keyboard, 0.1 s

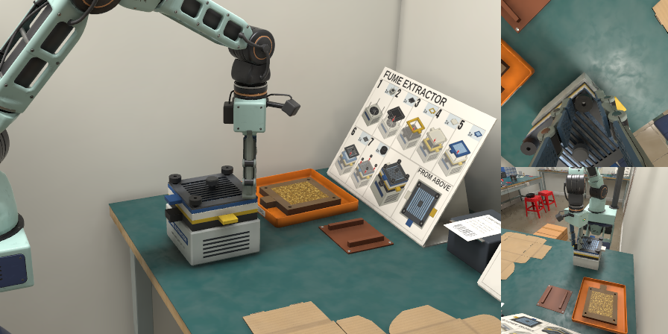R 4 652 1487, 0 100 -1, -3 -1 -100, 35. Base. Camera 806, 0 38 92, 100 -1 0

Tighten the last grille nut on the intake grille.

> e7 x16
